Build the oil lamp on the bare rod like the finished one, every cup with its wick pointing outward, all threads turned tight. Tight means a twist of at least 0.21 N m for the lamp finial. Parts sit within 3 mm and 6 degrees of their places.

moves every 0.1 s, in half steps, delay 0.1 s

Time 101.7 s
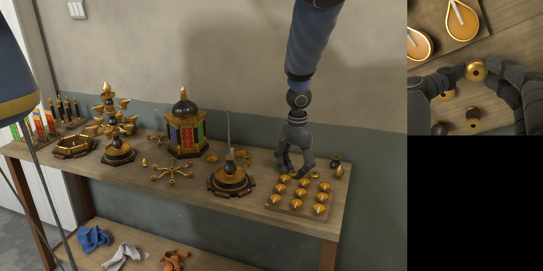C525 R566653495500600500439500579029t500473677i515525678m485525678e549499410

hold
hold
R497498497
R497496497
R497492499
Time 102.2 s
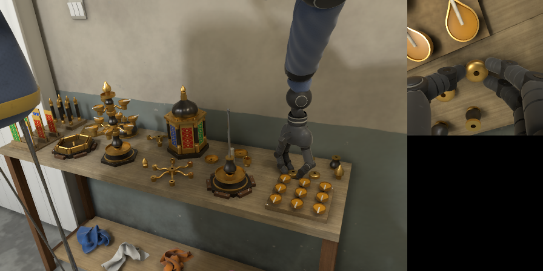C525 R566653495500600500439500579026t500475676i515524677m485524678e550499409

R497484499
R497466499
R494448500
R480426503e510458492
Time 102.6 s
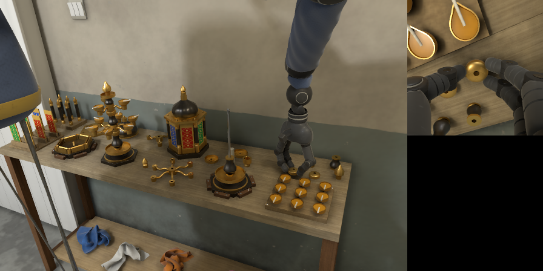C525 R566649495500600500439500579026t500475676i515524677m485524678e550497408

R465410503
R453398503
R442402503
R436402505e508450491
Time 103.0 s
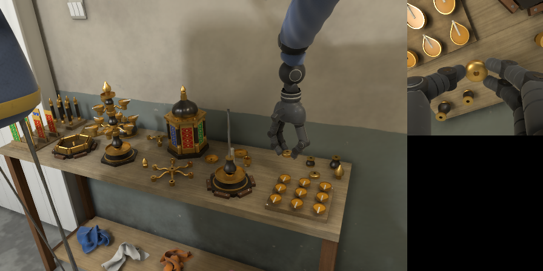C525 R558630495501600501439500579026t500475676i515524677m485524678e553486403

R435406503e506452492
R434404505e504454492
R432404504e503456495
R432404504e502454499
